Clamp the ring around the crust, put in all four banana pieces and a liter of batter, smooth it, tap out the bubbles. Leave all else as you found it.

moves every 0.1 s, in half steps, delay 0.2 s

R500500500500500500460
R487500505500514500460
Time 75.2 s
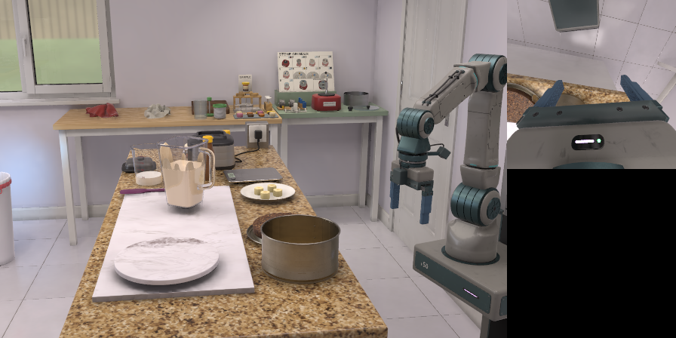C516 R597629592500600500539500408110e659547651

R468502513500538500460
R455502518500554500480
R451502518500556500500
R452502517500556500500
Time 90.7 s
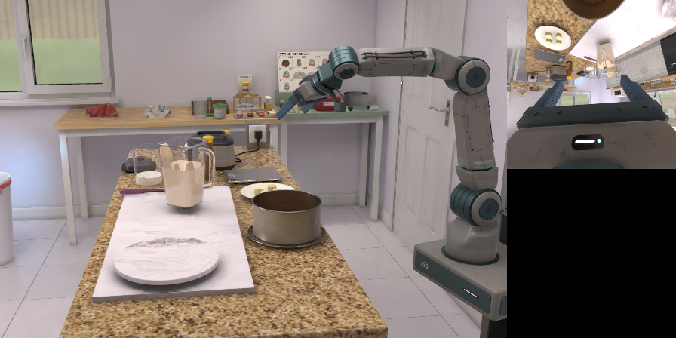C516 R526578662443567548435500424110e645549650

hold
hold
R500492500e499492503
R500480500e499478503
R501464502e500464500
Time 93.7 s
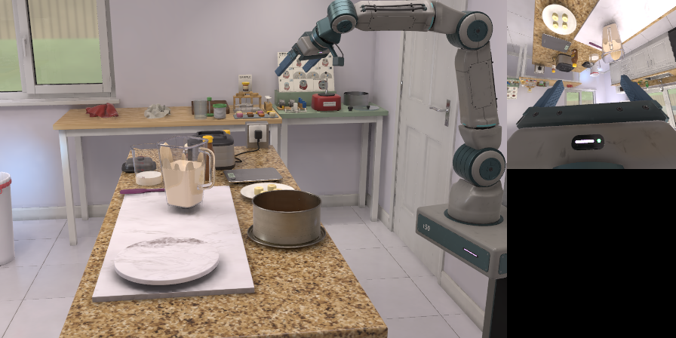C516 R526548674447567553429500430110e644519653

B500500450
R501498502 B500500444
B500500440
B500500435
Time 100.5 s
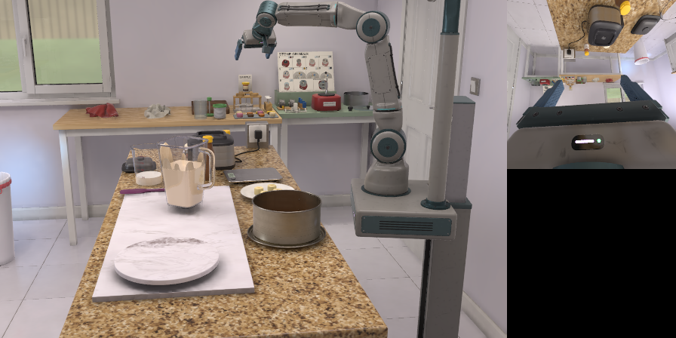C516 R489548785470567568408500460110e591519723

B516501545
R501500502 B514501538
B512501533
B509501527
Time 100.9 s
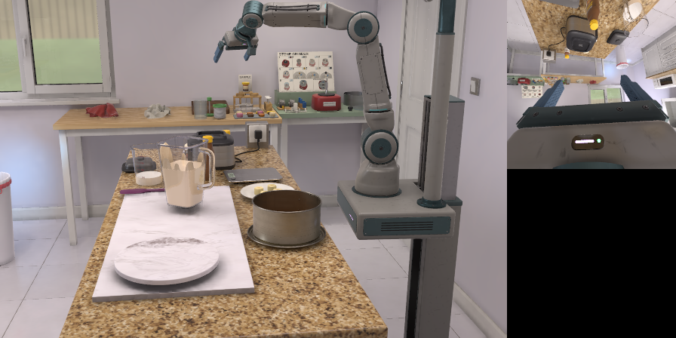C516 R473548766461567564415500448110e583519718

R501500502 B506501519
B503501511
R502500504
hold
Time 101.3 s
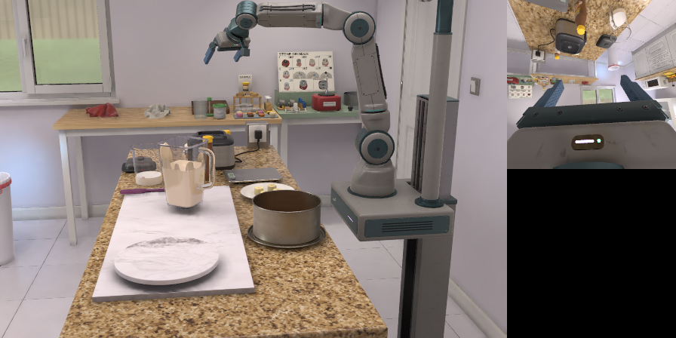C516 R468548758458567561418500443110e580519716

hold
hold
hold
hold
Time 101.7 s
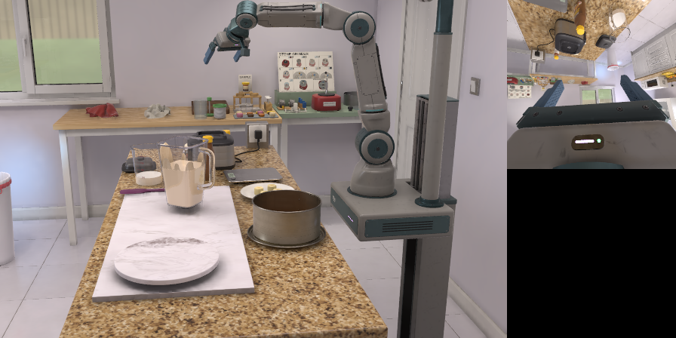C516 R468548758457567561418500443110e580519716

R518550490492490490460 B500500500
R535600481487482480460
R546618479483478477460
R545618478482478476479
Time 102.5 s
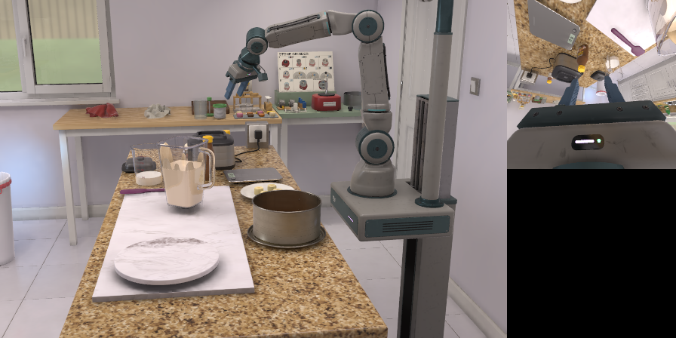C516 R481584751465585539434507425048e587518717

R545616478482478476500
R547616477482476476500
R547616477483478477500
R548616479483478477500
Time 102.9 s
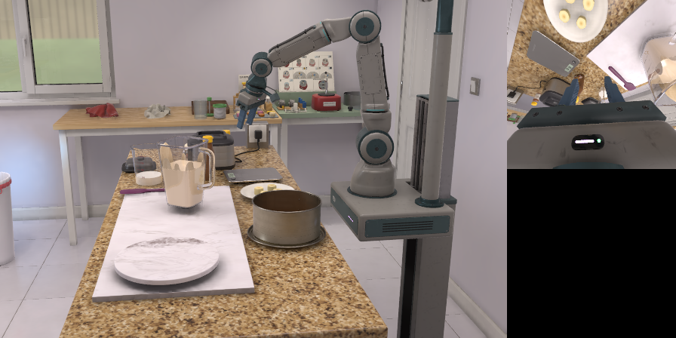C516 R491610746476594522450507414048e584518717

R548614479484478475500
R546614479484478475500
R543612479483478477500
R540606481485482481500
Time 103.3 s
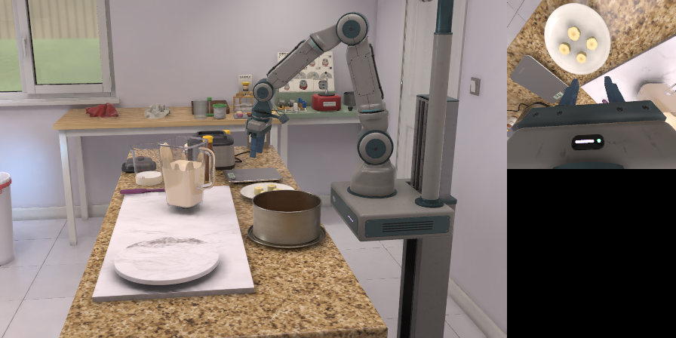C516 R502638741493600506468503405048e572521720

R526588488492488489500
R511566496497494495500
R504536498
hold
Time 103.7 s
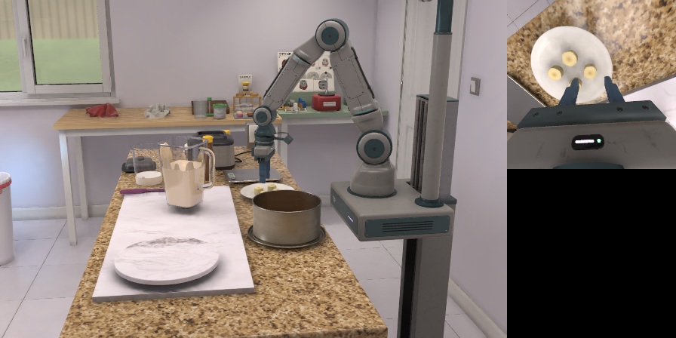C516 R507655739500600500475500403048e558526724

R500500500
hold
hold
R498522505
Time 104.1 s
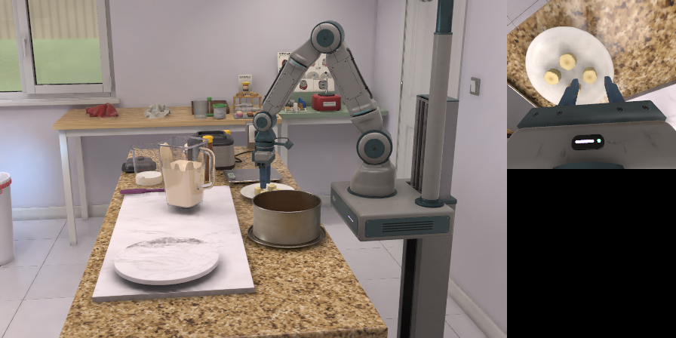C516 R507656739500600500475500403048e557527724

R499546507
R498554505
R499546503
R503526501
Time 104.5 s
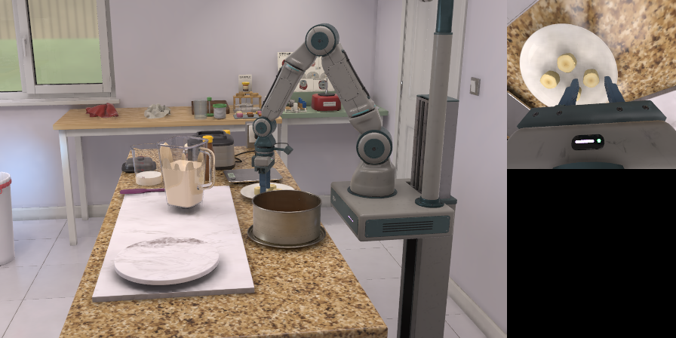C516 R506663740500600500475500403048e551530726

hold
R500502500
R500504500500500500496
hold
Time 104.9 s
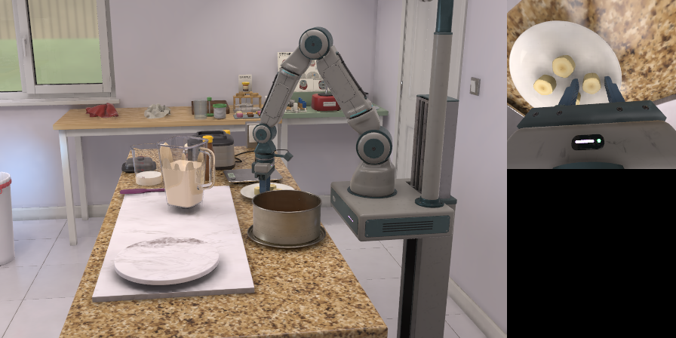C516 R507666740500600500475500403048e548532727

R500502500500500500496
R501502502502500499496
hold
R500500500500500500496
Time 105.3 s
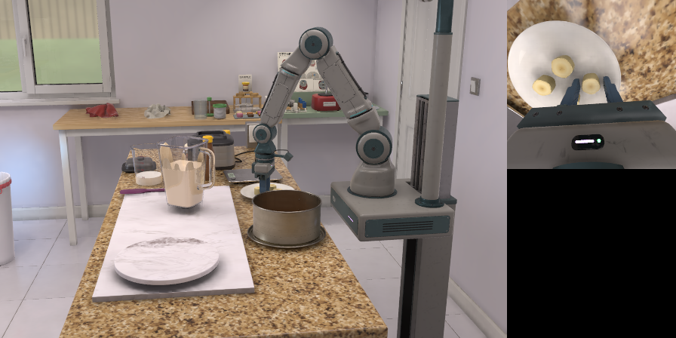C516 R507667740500600500475500403041e548532727

hold
R500500500500500500496
R500500500
R500500500502500499496
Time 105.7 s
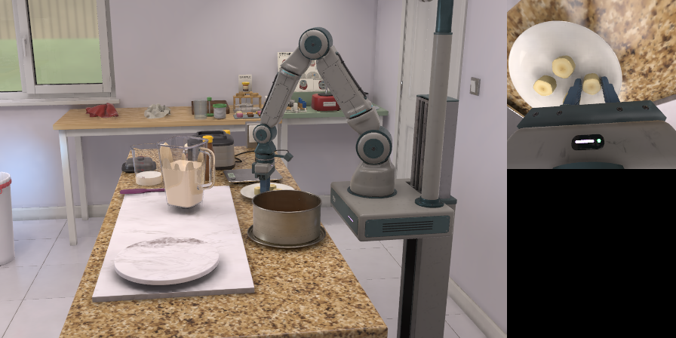C516 R507667740500600500475500403033e548532727

hold
hold
R500500500500500500496
R500500500500500500496
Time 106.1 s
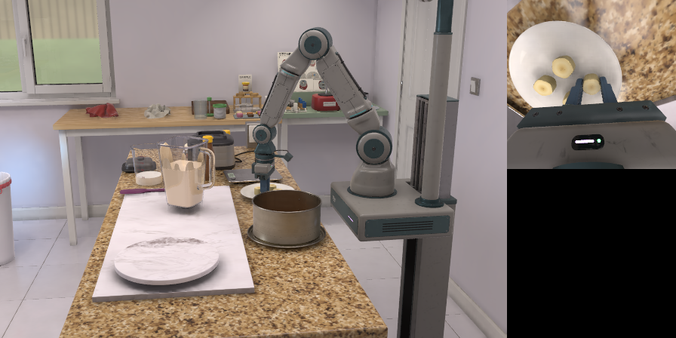C516 R507667740500600500475500403030e548532726

R500500500500500500505
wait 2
R500462500
R501422497500498500500
R507400483498490501500
R511398466500482500500
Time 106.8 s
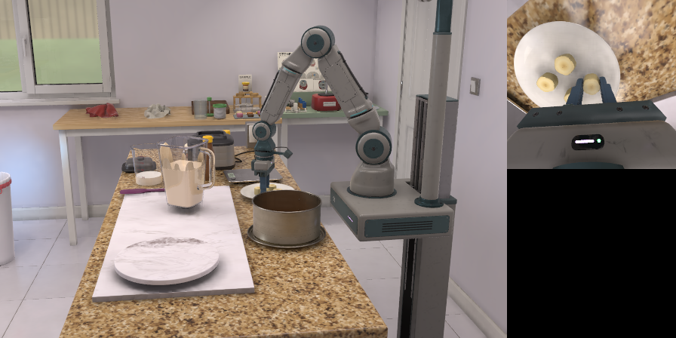C516 R507659740500600500476500403030e555528725

R517400447500474500500
R522408431499466498500
R530430413499464498500
R533454398499466498500
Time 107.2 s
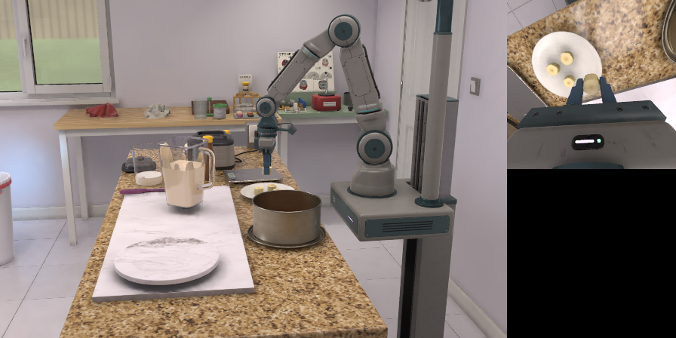C516 R510637729499600500494500400030e575520719

R536478387500468500500
R537494384500470500500
R537500384499470498500
R539500383499470498500
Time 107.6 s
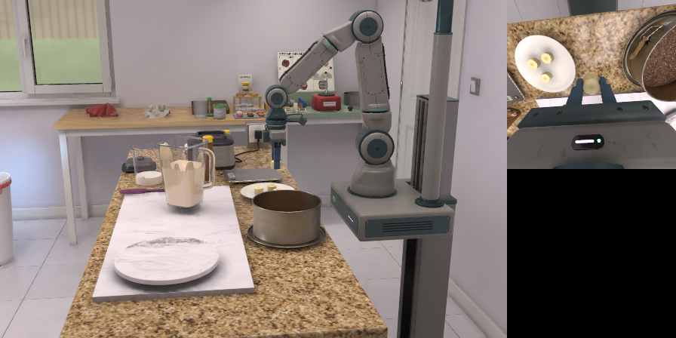C516 R519631703499600501521501402030e587518714

R539500383497472499500
R539502383497472499500
R537504384498468501500
R537508384498462501500
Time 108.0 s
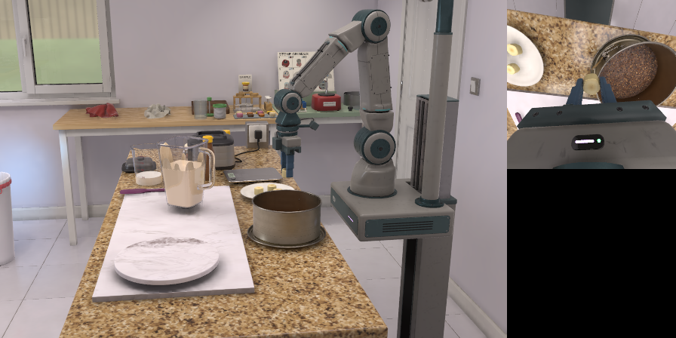C516 R527631681500600500539500408030e588518711

R535516389499454498500
R530522401499452498500
R517516440497468499500
R507506480
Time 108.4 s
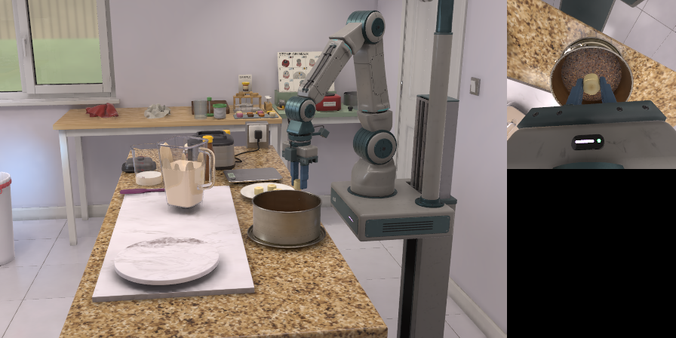C516 R535635656500600501569500427030e581519706

R502500499
hold
hold
hold
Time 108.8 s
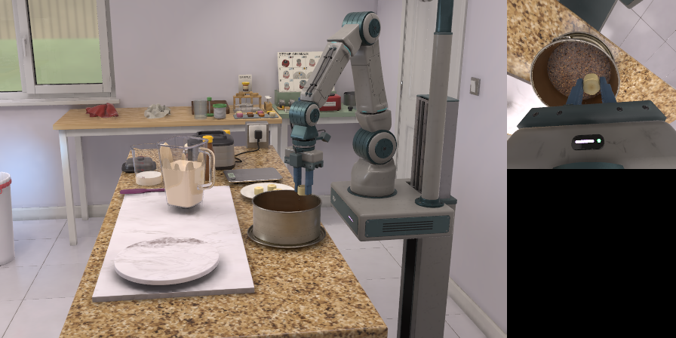C516 R535635655500600499570500429030e580520705

R499530503
R498564501
R497578499
R499572498
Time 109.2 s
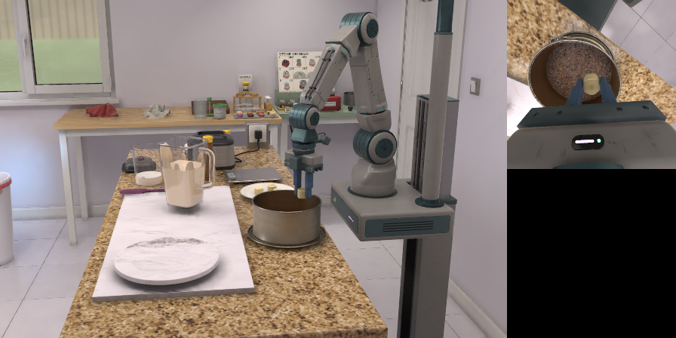C516 R535644655500600500570500428030e575521703

R500560500
R501550502
R500542500
R500532500
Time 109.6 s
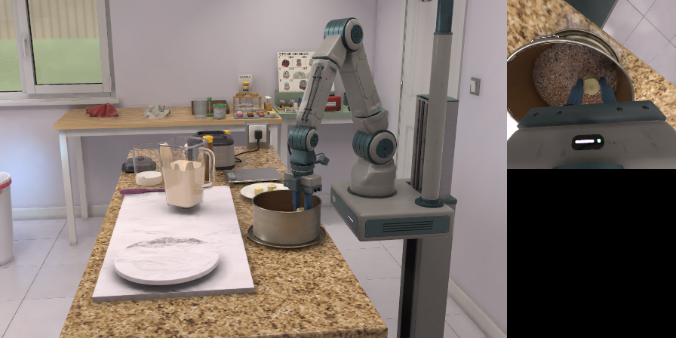C516 R535655655500600500570500428030e564525697

R500518500
hold
R501500502
hold
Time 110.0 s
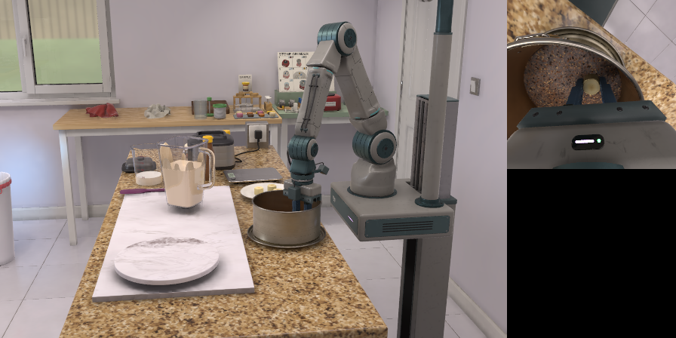C516 R535660655500600499570500428030e561527694

R500500500502500499515
hold
hold
hold
R498492501
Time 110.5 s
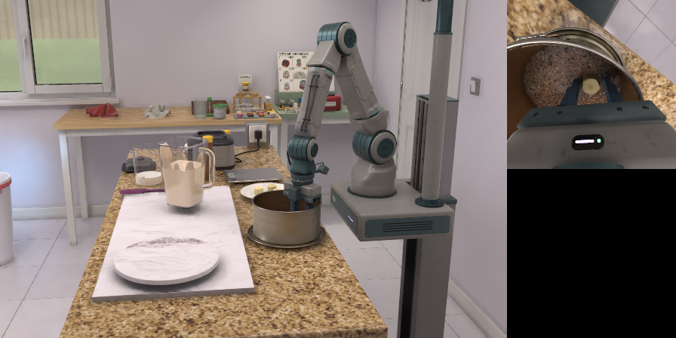C516 R535660655500600500570500428045e561527694

R498452501
R500406500
R500384504498502501500
R497390515500508500500
